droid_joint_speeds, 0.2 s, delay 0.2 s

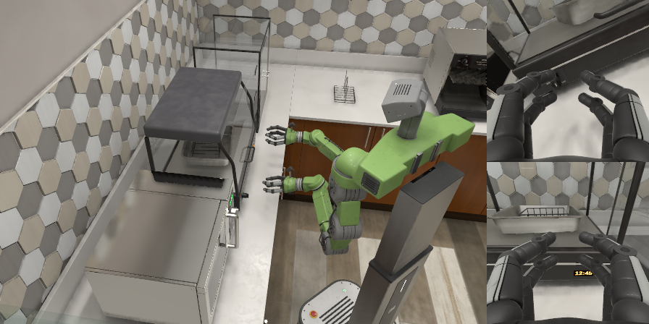R joints -3 21 20 57 89 -49 25, 767 -1 1090, 73 69 -5, 69 -72 4, 30, tips 19 -23 147, 18 23 147, -18 23 147, -18 -23 147. L joints -30 -20 25 101 -43 -87 162, 529 194 1014, 77 58 -26, 48 -80 -36, 32, tips 18 24 146, 18 -24 146, -18 -23 147, -18 24 147. Torso joints 770. Camera -509 1090 2323, 62 -45 -65, -59 -81 0

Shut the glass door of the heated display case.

[0.00, -0.01, 0.00, 0.01, 0.00, 0.00, 0.00, 0.76, 0.000, 0.000, 0.000, 0.000, 0.000, 0.000, 0.000, 0.000, 0.000, 0.000, 0.000, 0.000, 0.00, 0.00, 0.00, 0.00, 0.00, 0.00, 0.00, 0.75, 0.000, 0.000, 0.000, 0.000, 0.000, 0.000, 0.000, 0.000, 0.000, 0.000, 0.000, 0.000, 0.000]
